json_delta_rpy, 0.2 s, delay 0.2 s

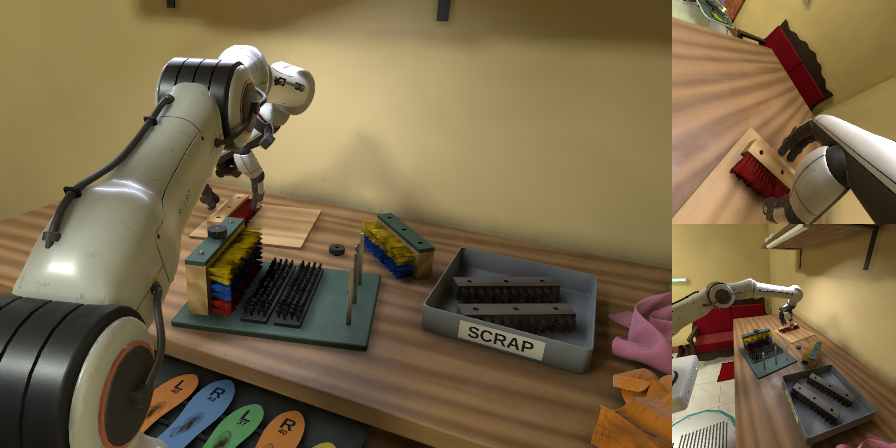R 789 325 58, 25 6 -97, -23 97 0, 75, tips 21 18 177, 34 115 178, 9 115 178, -14 57 94, -30 56 84. Base. Camera -147 -295 461, 86 35 -38, 39 -92 4

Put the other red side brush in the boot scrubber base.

{"arm": {"position": {"x": 2.1, "y": 0.1, "z": -3.3}, "grip": 0.57}}
